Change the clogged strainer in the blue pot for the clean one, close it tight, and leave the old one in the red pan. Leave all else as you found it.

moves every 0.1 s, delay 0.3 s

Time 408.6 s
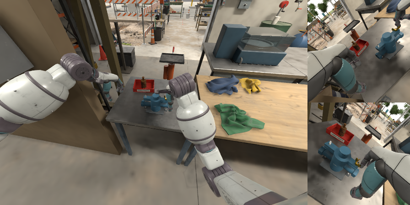C546 R520624371501600501505499600050t521510653i522607655m509554592e569647278 L440609376500600500457500410062t521483653i533401655m509401655e354583268 E488545

R500493500t500502499i500496500
R499481499t501506494i500501500
R499474504500495501500t502510485i499502500
R500477513501490501500t503511482i500502500
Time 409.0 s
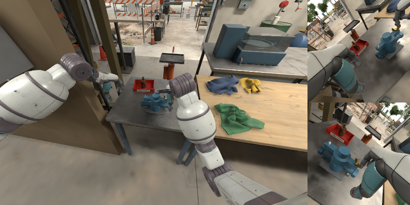C546 R521623371501600500505499600048t521511653i522605655m509554592e569647279 L440609376500600500457500410062t521483653i533401655m509401655e354583269 E488545

R502487527501485500500t502508486
R504495540501484500500t501507493
R505498547501484501500t500506498
R504501544501484502500t500505499
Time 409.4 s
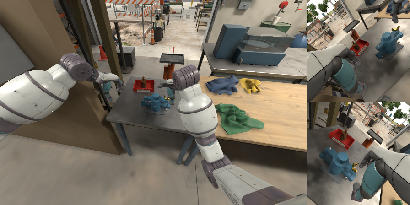C546 R521615377501600501492499600037t524524635i521607655m509554592e570643287 L440609376500600500457500410062t521483653i533401655m509401655e354583269 E488545

R503505535501484502500t500505500
R502511525502484501500t500502499i500496500
R501521520502484501500t499492502i500499500
R502532521502484501500t500495500i500496497
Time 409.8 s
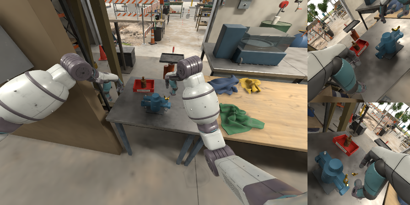C546 R522615393499600502471498596030t524530633i521607655m509554592e573637295 L440609376500600500457500410062t521483653i533401655m509401655e354583269 E488545

R503541524502484501500t499500500i501494491
R502545526502484502500t500507499i502491486
R502546526501484502500i503491484
R502545525501484501500i502491489
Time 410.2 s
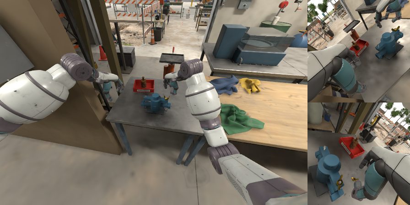C546 R523627402498600503450496587031t524526634i522601651m509554592e578636295 L440609376500600500457500410062t521483653i533401655m509401655e354583269 E488545

R502542523502484501500t500495503i502491495
R502536520502484501500t500490504i500501501
R502525514502487501500t500496499i500499499m500500499
R501512507t500498497i500497499m500500501
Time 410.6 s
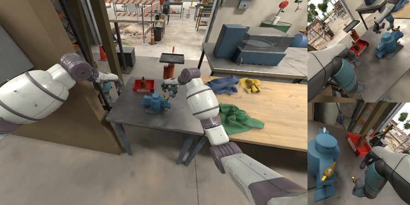C546 R523644412496600503432495573020t524531634i525589635m509554592e580634296 L440609376500600500457500410062t521483653i533401655m509401655e354583269 E488545

Rt500504497i501494499
Rt500505499
Ri500498500
R500501500
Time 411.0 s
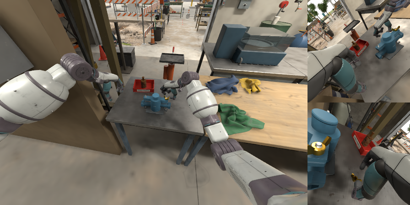C546 R524651416495600504424493565023t524526633i525586635m509554593e580633298 L440609376500600500457500410062t521483653i533401655m509401655e354583269 E488545

Rt500503500
R500502500500499500500t500499500i500498500m500500499
R500504500500498500500i500499500
R501506500500497500500t500501500
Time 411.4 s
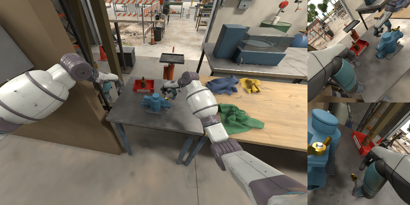C546 R524651416495600505424493565017t524532633i525584635m509554593e580633297 L440609376500600500457500410062t521483653i533401655m509401655e354583269 E488545

R501506500500497500500i500499500
R500506499t500501500i500501500e497501499
R500506499500499500500t500501500m500500501e496502499
R500506499i500501500
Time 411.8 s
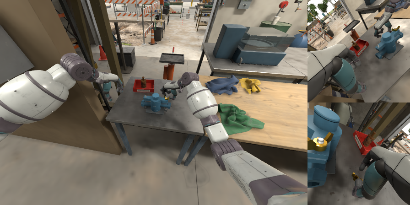C546 R524653416495600505422493562016t524532633i526583635m509554592e581633298 L440609376500600500457500410062t521483653i533401655m509401655e354583269 E488545

R500506500
R500506500
R500506500
R500506500
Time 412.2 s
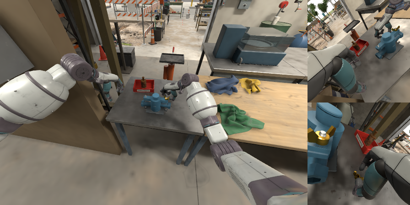C546 R524655416494600505422493562015t524533633i526584635m509554593e580634297 L440609376500600500457500410062t521483653i533401655m509401655e354583269 E488545

R500506500
R500506500
R500506500
R500500500
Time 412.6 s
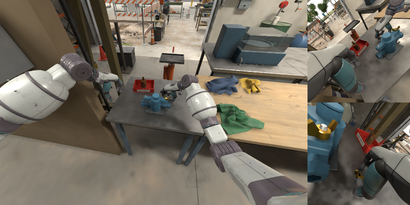C546 R524658415495600504421493562015t524533633i526584635m509554593e579634296 L440609376500600500457500410062t521483653i533401655m509401655e354583269 E488545

Rt500499501
hold
hold
hold
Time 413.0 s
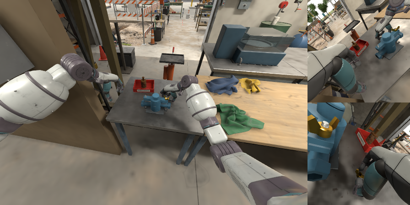C546 R524658415495600504421493562015t524533633i526584635m509554593e580634296 L440609376500600500457500410062t521483653i533401655m509401655e354583269 E488545

hold
Rt500502500i500497500
Rt500505500i501495500
hold
Ri501495500
Ri500495500
Ri500495500
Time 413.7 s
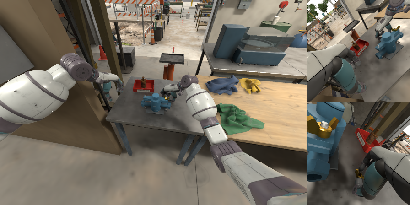C546 R524658415495600504422493562011t524536633i526580635m509554593e580634296 L440609376500600500457500410062t521483653i533401655m509401655e354583269 E488545

Rt500502500i500495500
Rt500503500i501495500
Rt500499500i500499500
Rt500501499i500499498m500500498
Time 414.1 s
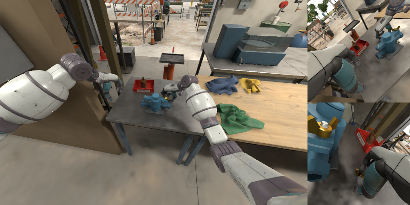C546 R524658415495600504422493562006t524538633i527575635m509554593e580634296 L440609376500600500457500410062t521483653i533401655m509401655e354583269 E488545

Rt501504498i501497497m500499496
Rt501505498i501496498
R499495500t501506499i501495499m500500496
R497484499500503500500m500500496
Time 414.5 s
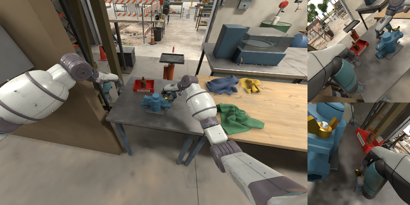C546 R524658415495600504422493562005t524538633i527573635m509554592e580634296 L440609376500600500457500410062t521483653i533401655m509401655e354583269 E488545

R493470496500506500500m500500496
R486459491500509500500i501495498m500500496
R480452488500510500500t501505498m500500496
R476449486500510500500
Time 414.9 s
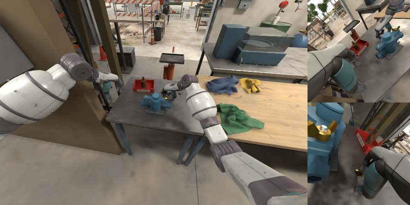C546 R523654415495600505423493564003t524540633i527572635m509554587e579634297 L440609376500600500457500410062t521483653i533401655m509401655e354583269 E488545

R475451486499510500500m500500496e483497509
R475455486499510500500e480497510
R475462487500510500500
R476474486500510500500m500501498
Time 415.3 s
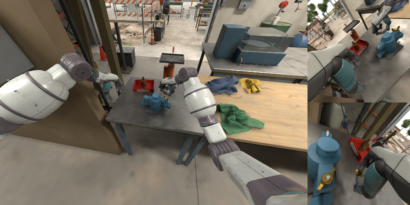C546 R515635410495600506432492573003t524540633i528572635m509554583e575633299 L440609376500600500457500410062t521483653i533401655m509401655e354583269 E488545

R473484485500510500500
R467492482499510500500
R461497478500510500500
R458500476500510500500e485505497
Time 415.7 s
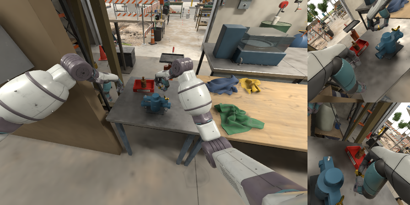C546 R505621405495600506444492582003t524540633i528572635m509555579e568634301 L440609376500600500457500410062t521483653i533401655m509401655e354583269 E488545

R461502478500510500500e490502499
R471504484500510499500e493501500
R480509489500509500500e499500499
R490514494500507500500e508500499
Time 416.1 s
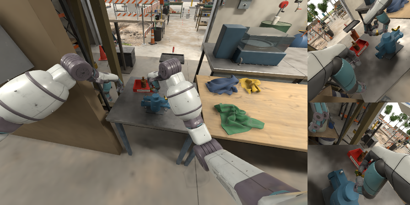C546 R490620396496600507456493590003t524540633i528572635m509555579e561636299 L440609376500600500457500410062t521483653i533401655m509401655e354583269 E488545

R497514498500504500500e509501498
R501509500
hold
R500500500500500501500
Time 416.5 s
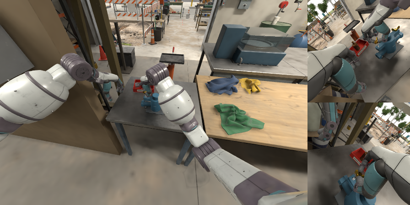C546 R483624392498600507467493594003t524540633i528572635m509555579e562636299 L440609376500600500457500410062t521483653i533401655m509401655e354583269 E488545

hold
hold
R499500500
R498501500
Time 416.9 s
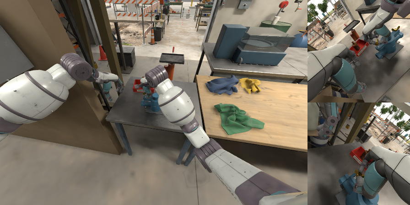C546 R483625392497600507468492594003t524540633i528572635m509555579e562636298 L440609376500600500457500410062t521483653i533401655m509401655e354583269 E488545

R498503500
R500504500
R500505500
R500504500
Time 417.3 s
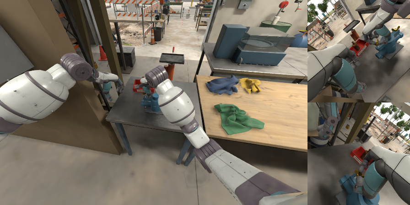C546 R483625392497600507468492594003t524540633i528572635m509555579e561636298 L440609376500600500457500410062t521483653i533401655m509401655e354583269 E488545

R500504500
R500504500
R500505500
R500505500
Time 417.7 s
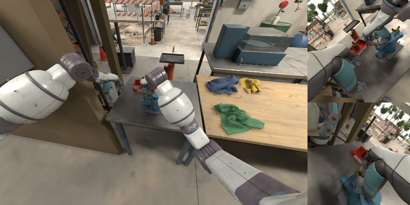C546 R483627392497600507468492594003t524540633i528572635m509555579e562637297 L440609376500600500457500410062t521483653i533401655m509401655e354583269 E488545

R500505500
R500504500
R500504500
R500504500
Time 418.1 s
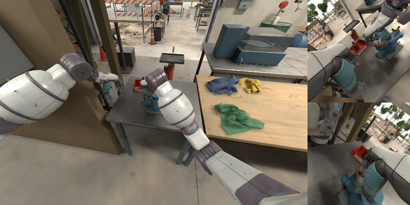C546 R483629392497600507467492594003t524540633i528572635m509555579e562638296 L440609376500600500457500410062t521483653i533401655m509401655e354583269 E488545

hold
R500500500
hold
hold
hold
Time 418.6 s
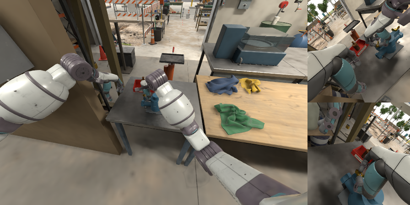C546 R483629392497600507468492594003t524540632i528572635m509555579e562638296 L440609376500600500457500410062t521483653i533401655m509401655e354583269 E488545

Rt502505498i500495498m500501500
hold
Rt501503499i500497499
R500500500t500501500i501499500m500499500
R500499500t500499500i501500500m500499500
R500497500i501501500
R500496500t500499500i500501500
R500496500t500499500i500501500
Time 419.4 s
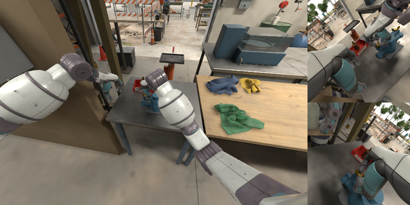C546 R483629392497600507467492594004t524540633i527573636m509555579e562638297 L440609376500600500457500410062t521483653i533401655m509401655e354583269 E488545

R500496500500501500500t500495500i499504499
R499496498499504500500t500492500i498509499m500499506
R499496497498506499500t500490501i498512500m500498509
R499496496498507499500t500490500i498512500m500498509
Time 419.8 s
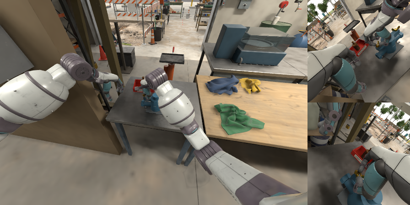C546 R483628392497600507468492594006t524538633i528574636m509555579e562637297 L440609376500600500457500410062t521483653i533401655m509401655e354583269 E488545

R499496496499508499500t499490506i498512502m500501508
R499496495499508500500t496489511i497510507e497497504
R499496495498507499500t496489515i497509511m499501504e502494507
R500496496498507499500t499492513i498511516e504493509
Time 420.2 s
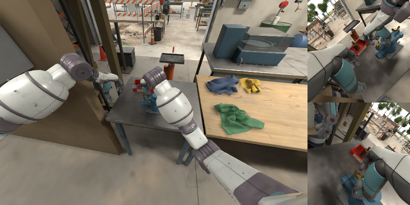C546 R483626391498600505475495597023t524527633i525588635m509553588e558637298 L440609376500600500457500410062t521483653i533401655m509401655e354583269 E488545

R500497496498507500500t503493509i499505511e501494507
R499497496498507500500t503497504e497497505
R499495496499507499500i500502502
R499496495499507499500t500499501
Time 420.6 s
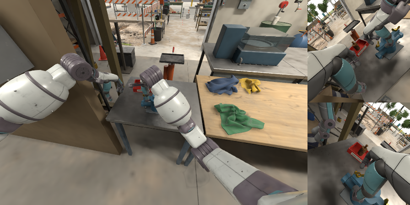C546 R482624389499600503486497599044t521514650i522603651m508554593e559635300 L440609376500600500457500410062t521483653i533401655m509401655e354583269 E488545

R499496495498507500500
R499496496498507500500t498499500e496496506
R499497496498506499500e502493508
R500500496e508494507
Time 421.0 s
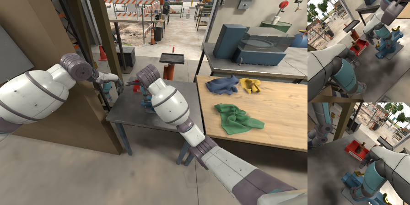C546 R482623387500600502496498600048t523511653i522605654m508554593e556635301 L440609376500600500457500410062t521483653i533401655m509401655e354583269 E488545

R502502495e510497502
R507504493500500500500e512501498
R512500492
R514500489
